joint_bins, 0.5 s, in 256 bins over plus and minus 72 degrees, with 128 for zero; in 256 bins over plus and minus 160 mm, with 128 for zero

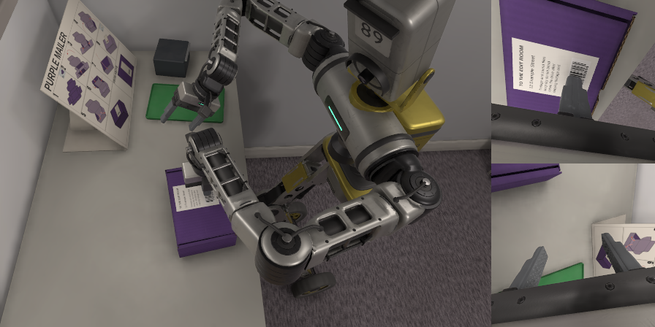R joints 98 59 -98 130 58 -77 -12, 450 -201 152, 58 -1 -82, 82 -2 58, 80. L joints 94 14 -99 94 94 -82 -12, 415 -5 92, 0 0 -100, -100 2 0, 0. Torso joints 366. Base. Camera 495 419 892, -21 -50 -84, -96 27 8

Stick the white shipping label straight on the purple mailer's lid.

128 128 128 128 128 128 128 185 125 128 126 130 125 130 130 0 128 128 128 128
